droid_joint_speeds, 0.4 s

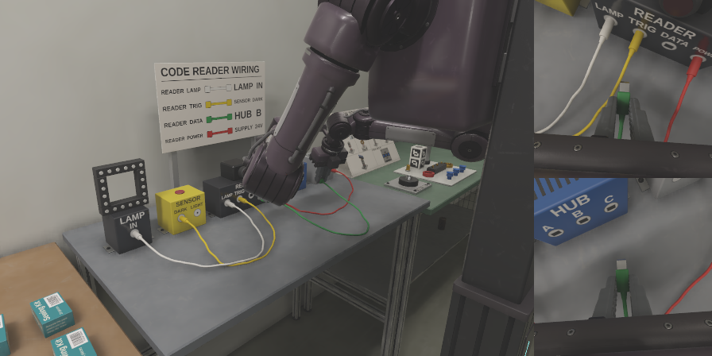R joints -1 23 -14 104 -30 -76 69, 492 -229 82, 38 -14 -91, -33 -94 0, 15. L joints 24 11 -51 88 -34 -85 102, 492 12 82, 39 14 -91, 33 -95 -1, 15. Torso joints 864. Base. Camera -233 684 476, 70 -64 -32, -68 -74 0

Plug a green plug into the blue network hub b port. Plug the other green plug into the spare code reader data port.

[0.29, -0.04, -0.01, -0.44, -0.31, 0.42, -0.42, 1.00, 0.36, -0.04, -0.21, -0.46, -0.13, 0.60, -0.31, 1.00, -0.001, 0.000, 0.000, 0.000]
